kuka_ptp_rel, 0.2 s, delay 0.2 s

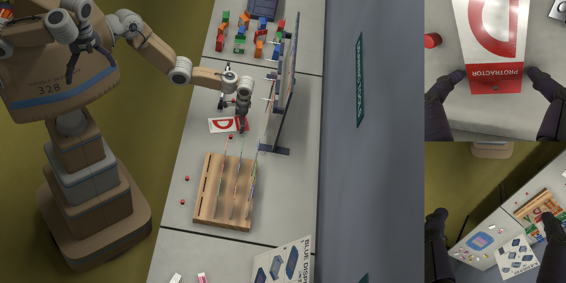R joints 155 -18 -124 50 62 107 -152, 252 48 593, 9 0 -100, 0 100 0, 126, tips 0 -74 146, 0 74 147. L joints 24 28 46 51 -8 -88 -70, 313 645 15, 0 0 -100, -91 42 0, 88, tips 0 53 146, 0 -52 146. Torso joints 633. Base. Camera 1287 -270 1729, -45 36 -82, 54 84 7

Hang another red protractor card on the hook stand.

R: PTP_REL {A1 -0.03, A2 -0.03, A3 0.02, A4 -0.06, A5 -0.06, A6 0.03, A7 -0.04}
L: PTP_REL {A1 0.03, A2 0.03, A3 -0.01, A4 -0.08, A5 0.00, A6 0.03, A7 0.00}
L: GRIP(76.8)
L: SET_thumb({thumb_x 0.0, thumb_y -7.2, thumb_z 0.0})
L: SET_index({index_x 0.0, index_y 5.8, index_z -0.6})
